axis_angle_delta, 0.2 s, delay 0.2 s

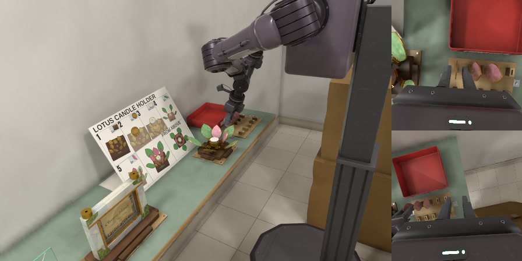R 452 -339 201, 34 -4 -94, -15 -99 -1, 24. L 448 -117 64, 34 0 -94, 0 -100 0, 24. Base. Camera -143 983 713, 51 -71 -48, -84 -54 -9

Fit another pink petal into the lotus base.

right position: 0.0 0.0 0.0
left position: 0.0 -0.1 0.0; rotation: 0.57 0.04 -0.82 0.1; gripper: 0.0
